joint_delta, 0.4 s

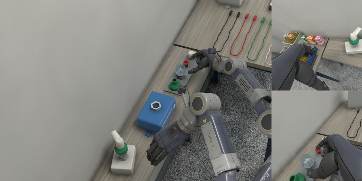R joints -65 56 106 110 -22 -31 30, 547 -287 87, 79 16 -59, 20 -98 0, 44, tips 15 6 125, 15 86 126, 6 44 75, -10 40 66, -21 39 60. L joints 56 97 -66 110 65 -106 86, 480 271 275, 7 -4 -100, -77 -63 -3, 96, tips 15 12 123, 21 -106 124, 4 -106 125, -13 -107 122, -28 -104 102. Torso joints 584. Base. Camera 185 1020 1497, 29 -59 -75, -94 -33 -11

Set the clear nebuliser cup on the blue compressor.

R553510489392474573512491t500506500i500494500m500500499l500500500 L501500501501500500500500 B500500500
